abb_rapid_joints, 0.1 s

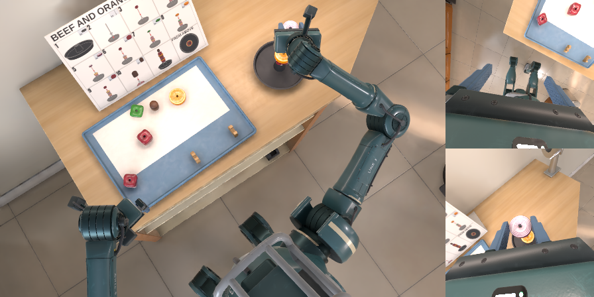R joints 135 76 -102 98 -119 96 55, 471 -543 1112, 52 -53 -67, -71 -71 0, 44. L joints 156 20 -125 78 -32 101 -135, 399 120 1166, 0 0 -100, 0 -100 0, 110. Torso joints 260. Base. Camera 210 3 2153, 15 -17 -97, -73 -69 0
T_ROB_R: MoveAbsJ [134.9,75.9,-102.2,97.8,-118.7,96.4,55.3], vmax, fine, tool0;
T_ROB_R: g_MoveTo 44.3;
T_ROB_L: MoveAbsJ [155.5,19.7,-124.8,78.4,-31.7,100.7,-135.4], vmax, fine, tool0;
T_ROB_L: g_MoveTo 110.0;
Set_torso [260.4];
Set_base [0.0,0.0,0.0];

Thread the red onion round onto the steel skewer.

T_ROB_R: MoveAbsJ [134.6,76.6,-102.2,97.8,-119.1,95.8,54.7], vmax, fine, tool0;
T_ROB_R: g_MoveTo 40.4;
Set_base [-0.1,0.0,0.0];
